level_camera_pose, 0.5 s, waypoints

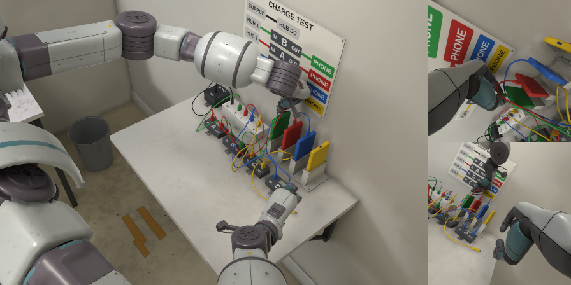R 200 931 621, 36 82 45, 51 -57 64, 11, tips 24 36 133, 26 80 135, 9 54 93. L 230 874 989, -29 89 35, -82 -5 -57, 0, tips 25 -45 153, 25 -72 155, 9 -54 82. Base. Camera 1882, 0 73 69, 100 0 0
R550733405536582545551443564011t500500500i500500500m500500500 L558719497471589535418495443000t500500500i500500500m500500500 B500500500

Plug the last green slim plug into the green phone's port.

Ri500501500m500500499 L557720496471589535418496443000t503484495i502515495
